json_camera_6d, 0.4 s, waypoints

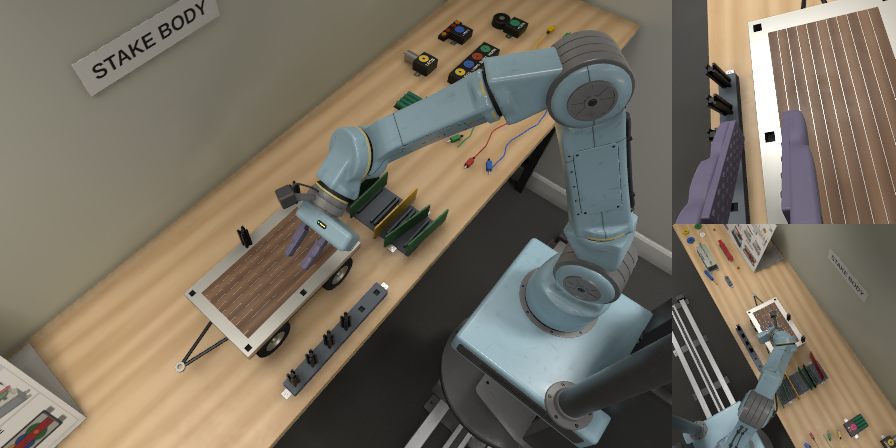R -70 45 784, -54 82 19, -74 -57 36, 26. Base. Camera 1740, -2 -51 -86
{"arm": {"position": [-0.070, 0.045, 0.784], "rotation": [-0.404, -0.059, -0.913, -0.736, -0.572, 0.363], "gripper": 0.026}, "base": [0.000, 0.000, 0.000]}

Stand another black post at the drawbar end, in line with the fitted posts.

{"arm": {"position": [0.012, 0.150, 0.850], "rotation": [-0.407, -0.068, -0.911, -0.737, -0.565, 0.372], "gripper": 0.026}, "base": [0.000, 0.000, 0.000]}
